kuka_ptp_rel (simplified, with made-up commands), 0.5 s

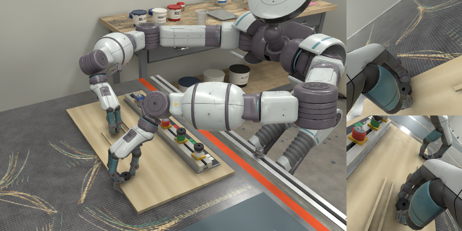R joints 125 38 -84 77 115 -67 -48, 860 -100 33, 0 3 -100, 13 99 3, 25, tips 22 34 153, 34 80 155, 9 79 154. L joints 139 38 -106 88 65 -62 65, 937 178 33, 3 1 -100, -99 -12 -3, 25, tips 21 -34 153, 34 -79 155, 9 -80 154. Torso joints 268. Base. Camera 1296 1041 806, -45 -73 -52, -85 52 1

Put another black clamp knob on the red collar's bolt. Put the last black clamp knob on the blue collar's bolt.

R: PTP_REL {A1 1.97, A2 0.77, A3 0.67, A4 1.19, A5 0.71, A6 -1.85, A7 1.06}
R: GRIP(9.9)
R: SET_thumb({thumb_x -0.8, thumb_y -3.2, thumb_z 0.7})
L: PTP_REL {A1 2.75, A2 -0.26, A3 -0.26, A4 1.06, A5 1.40, A6 -2.76, A7 1.88}
L: GRIP(10.3)
L: SET_index({index_x 0.0, index_y 1.8, index_z 0.2})
L: SET_middle({middle_x 0.0, middle_y 0.9, middle_z -0.5})
SET_torso({t1 -1.8})
